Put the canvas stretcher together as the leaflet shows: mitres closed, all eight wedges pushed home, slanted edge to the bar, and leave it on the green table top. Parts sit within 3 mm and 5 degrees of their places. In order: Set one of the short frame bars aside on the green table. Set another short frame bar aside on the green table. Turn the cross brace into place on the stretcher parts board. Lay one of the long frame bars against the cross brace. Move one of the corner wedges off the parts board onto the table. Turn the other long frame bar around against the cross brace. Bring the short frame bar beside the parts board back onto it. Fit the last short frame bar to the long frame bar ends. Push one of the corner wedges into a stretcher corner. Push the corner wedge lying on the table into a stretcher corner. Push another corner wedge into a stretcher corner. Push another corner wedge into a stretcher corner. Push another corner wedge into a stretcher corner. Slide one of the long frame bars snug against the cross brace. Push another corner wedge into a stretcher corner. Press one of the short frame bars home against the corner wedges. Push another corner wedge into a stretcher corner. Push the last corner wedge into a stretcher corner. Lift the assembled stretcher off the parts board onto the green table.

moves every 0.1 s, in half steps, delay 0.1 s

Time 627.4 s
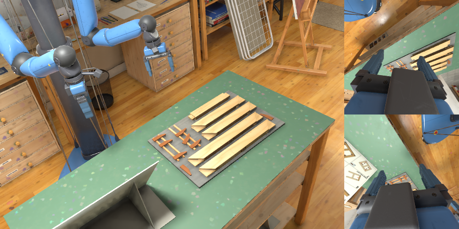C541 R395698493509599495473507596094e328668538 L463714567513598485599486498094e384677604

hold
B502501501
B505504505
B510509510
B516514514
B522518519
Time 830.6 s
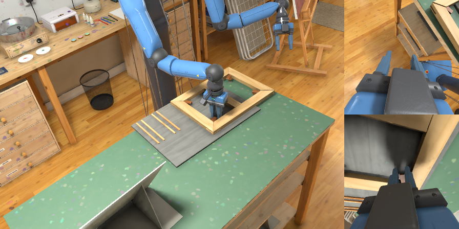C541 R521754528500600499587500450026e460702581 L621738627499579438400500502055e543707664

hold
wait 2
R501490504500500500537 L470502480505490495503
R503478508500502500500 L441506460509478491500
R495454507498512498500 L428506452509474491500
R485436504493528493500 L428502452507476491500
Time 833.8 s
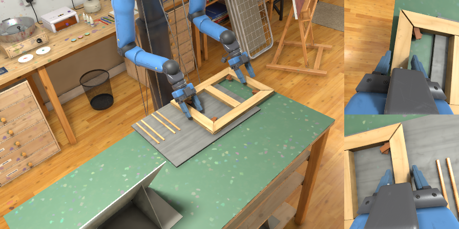C541 R497752532538579451421500439058e420706619 L568752588538579451421500438058e512705689

hold
R500500500 L500500500
hold
R500500502500500500460 L500498500500500500460
R500498500500500500460 L500498500500500500460
R500498500500500500460 L500500500500500500460
R500500500
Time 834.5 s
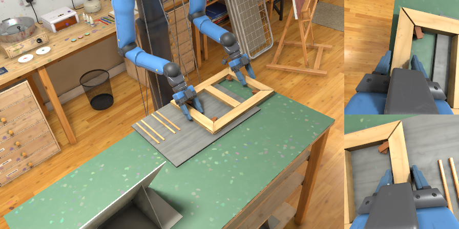C541 R497754532538579451421500439058e420706618 L568754587538579451421500438058e512705688

hold
R500500500500500500460 L500500500500500500460
R500500500500500500490 L500500500500500500490
R500500500500500500490 L500500500500500500490
R500500500500500500490 L500500500500500500490
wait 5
R500500502 L498500498
hold
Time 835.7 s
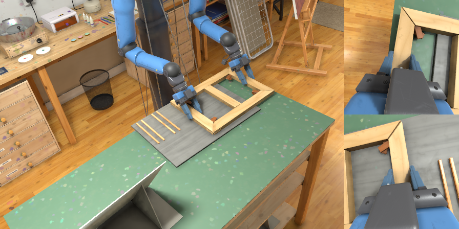C541 R497754532538579451421500439045e420706618 L568754587538579451421500438045e512705688

R502500502 L498500498
R502498502 L500498498
R500494502 L500494498
R500488500 L500486498
R500478500 L500478500
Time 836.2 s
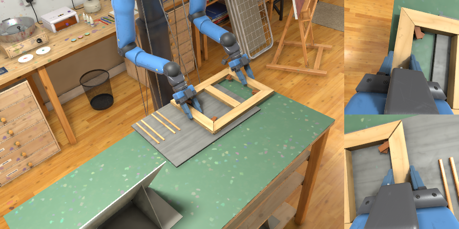C541 R497753533538579451421500439045e420706619 L568753587538579451421500439045e513705688

R500474500 L500476500
R500482502 L498482502
hold
hold
R498498500500500500500
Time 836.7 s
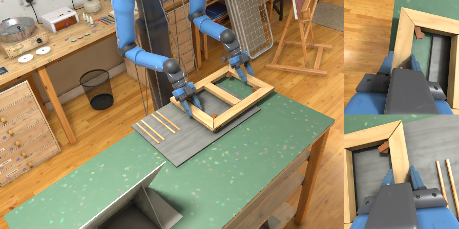C541 R498750533538579451421500439045e420706618 L568750587538579451421500439045e513705688

hold
hold
R500498502
B500494500
B500488501
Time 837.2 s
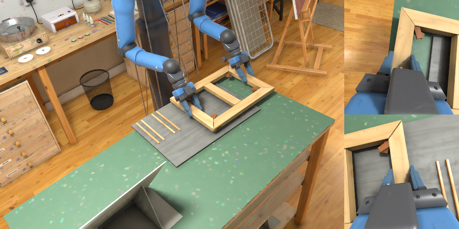C541 R498750532538579451421500439045e420706619 L568750587538579451421500439045e513705688

B500487501
B500493500
hold
B500499501
B500498501
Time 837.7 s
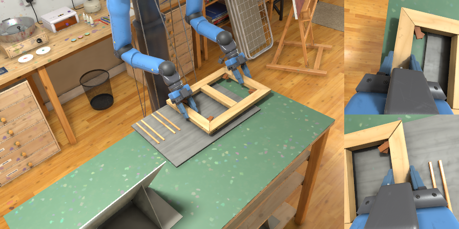C541 R493750529538579451421501439045e416706616 L564749584538579452421500438045e509705686

B500497500
B500495500
B500494500
B500493500
B501493501
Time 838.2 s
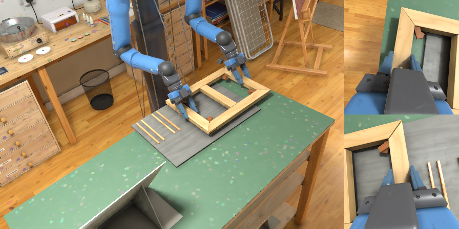C541 R492750528538579451421500439045e414706615 L562750583538579451421500438045e507705685

B501492501
B500492501
B500491501
B500491500
B500490500
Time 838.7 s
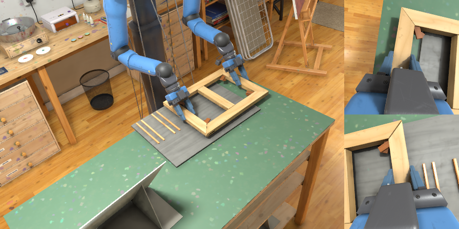C541 R489750526538579451421500438045e411706612 L559750581538579451422500438045e504705682

B500490501
B500490501
B500490501
B501489501
B501489501
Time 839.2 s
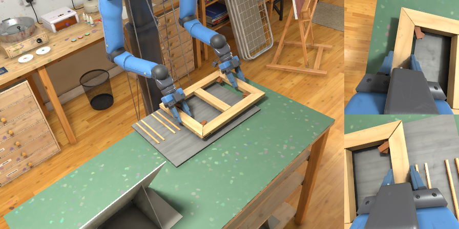C541 R485750523538579452421500438045e406706608 L555750578538579452422500438045e499705679

B500490500
B500491500
B500491501
B500491501
B500491501
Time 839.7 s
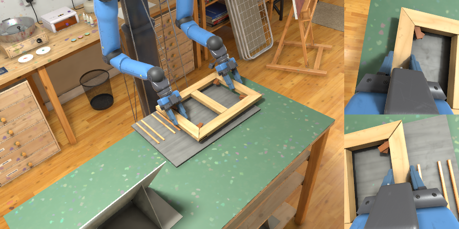C541 R481750519538579452422500438045e402706605 L550750575538579452422500438045e494705676

B500492501
B500493500
B500494500
B500495500
B500496500
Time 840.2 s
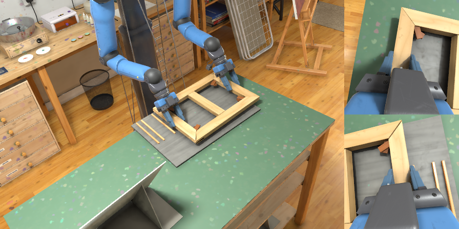C541 R477750517538579452422500438045e399706602 L547750572538579452422500437045e491705673

B500497501
B500498501
hold
hold
B500499500
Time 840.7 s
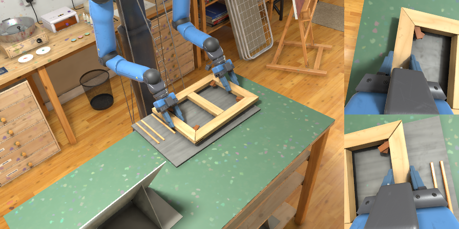C541 R477750516539579452422500438045e398706601 L546750572538579452422500437045e490705672

hold
hold
B500499500
B500498500
B500497500
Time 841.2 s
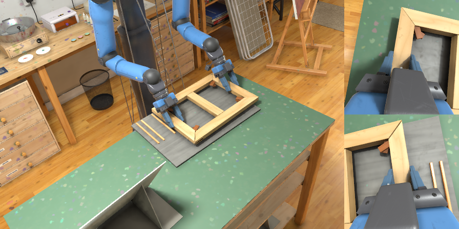C541 R476750516538579452422500438045e397706601 L546750571538579452422500437045e489705672

hold
B501497500
B501497500
R500498500 B500497500
L500498500 B500497500
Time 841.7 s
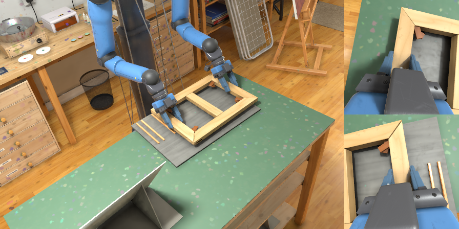C541 R475750515539579452422500438045e396706600 L545750570538579452422500437045e488705671

B500496501
B500496501
B500495500
B500495500
B500495500
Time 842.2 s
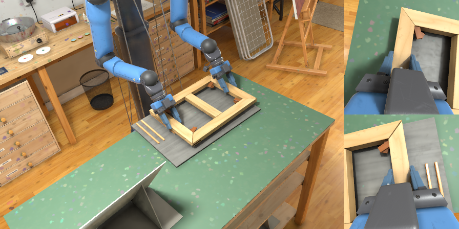C541 R474750514539579452422500438045e394706599 L543750569538579452422500437045e486705670

B500496500
B500495501
B500495501
B500495500
B500495500
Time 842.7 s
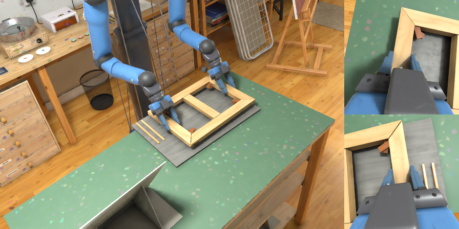C541 R472750512539579452422500438045e392706597 L541750568539579452422500437045e484705668

B500494501
B500494501
B500495500
B500495500
B500495500
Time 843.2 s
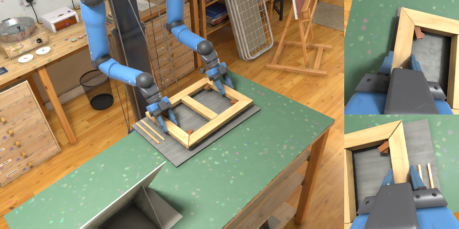C541 R469750510539579452422500437045e390706595 L538750566539579452422500437045e482705667

B500495500
B501495500
B501495501
B500495501
B500495500
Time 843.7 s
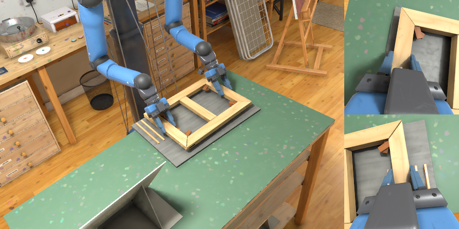C541 R467750509539579452422500437045e388706593 L536750564539579452422500437045e479705665

B500496500
B500496500
B500496500
B500496501
B500497501
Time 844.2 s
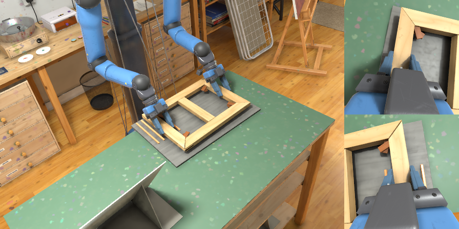C541 R465750507539579452422500437045e386706592 L535750563539579452422500437045e477705663

B500497500
B500497500
B500497500
hold
B500498500
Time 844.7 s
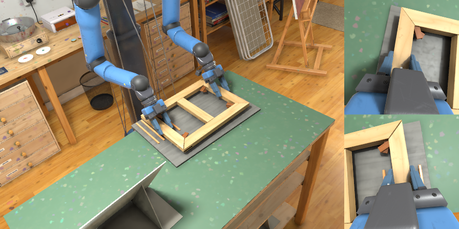C541 R464750506539579452422500437045e384706591 L533750562539579452423500437045e476705662

hold
hold
B500499500
hold
B500498500
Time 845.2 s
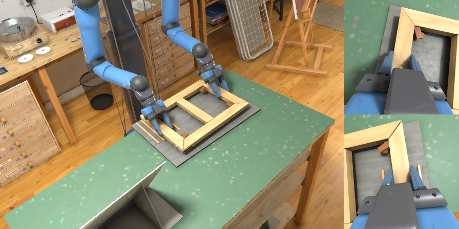C541 R464750506539579452422500437045e384706590 L533750562539579452423500437045e475705662

B500493501
B500487501
B500488501
hold
hold
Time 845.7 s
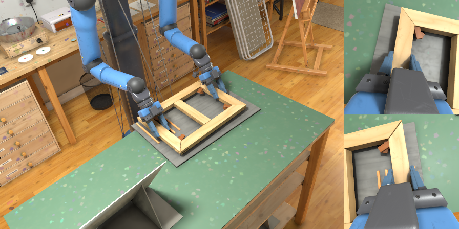C541 R460750503539579452422500437045e381706588 L529750559539579452423500436045e472705660

B500499500
B500498500
B501496500
B501495500
B500494501
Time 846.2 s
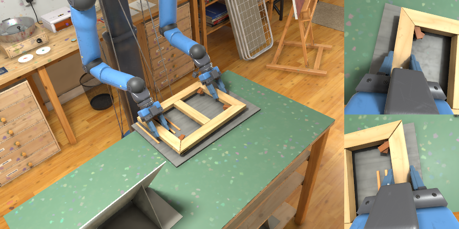C541 R460749503539579452422500437045e380706587 L529750559539579452423499437045e471705659

B500493501
B500492500
B500492500
B500492501
B500491501
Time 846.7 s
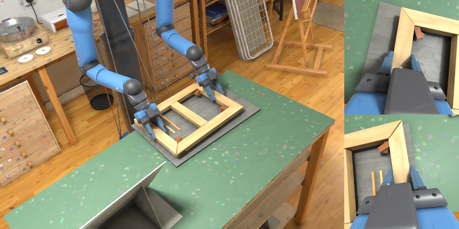C541 R457750500539579452423500437045e377706584 L525750557539579452423500436045e468705656

B500490501
B500490501
B500490501
B500490500
B501490500
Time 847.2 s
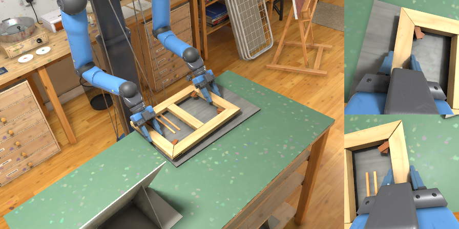C541 R452750497539579452423500437045e372706581 L521750553539579452423500436045e463705653

B501490501
B500489501
B500490501
B500490501
B500491501
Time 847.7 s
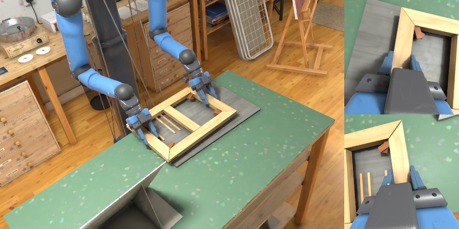C541 R448750493539579453423500436045e368706577 L517750550539579453423500436045e459705650

B500491500
B500492500
B500493501
B500494501
B501494500
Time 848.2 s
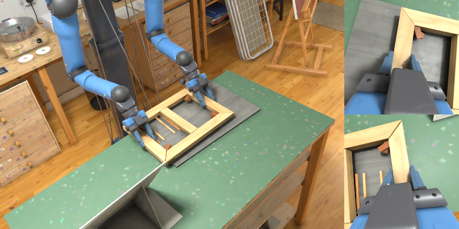C541 R445750491540579453423500436045e364706574 L513750548540579453423500436045e455705647

B500495500
B500496500
B500497500
B500498500
hold
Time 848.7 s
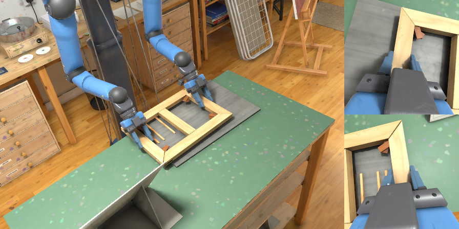C541 R443750489540579453423500436045e362706573 L512750546540579453423500436045e453705646

hold
B500499500
hold
hold
B500499501
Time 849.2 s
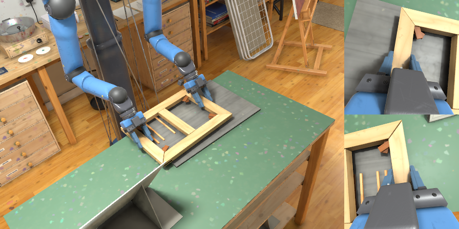C541 R443750489540579453423500436045e362706572 L511750546539579453423500436045e452705645

B500498501
B500497500
B500497500
B501497500
B501497500
